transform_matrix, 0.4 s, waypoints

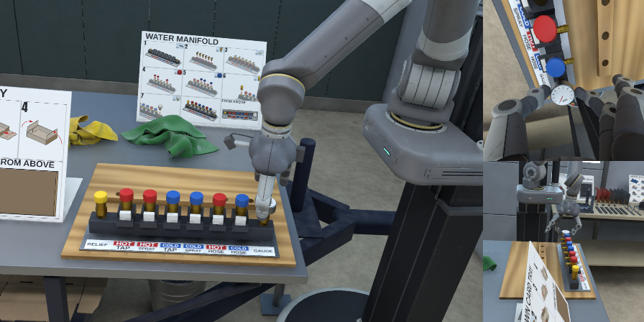R 453 143 114, -2 -6 -100, -34 -94 6, 44, tips 0 -36 176, 30 97 176, 0 31 178, -30 97 175. Camera 699 988 707, -18 -85 -49, -98 15 10
matrix: 0.940 -0.340 -0.023 0.453 -0.341 -0.938 -0.057 0.143 -0.003 0.062 -0.998 0.114; gripper: 0.044; thumb: 0.000 -0.036 0.176; index: 0.030 0.097 0.176; middle: 0.000 0.031 0.178; ring: -0.030 0.097 0.175

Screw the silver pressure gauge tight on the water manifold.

matrix: 0.839 0.544 0.032 0.453 0.545 -0.837 -0.054 0.144 -0.003 0.063 -0.998 0.115; gripper: 0.048; thumb: 0.000 -0.037 0.176; index: 0.030 0.109 0.169; middle: 0.000 0.035 0.178; ring: -0.030 0.110 0.168
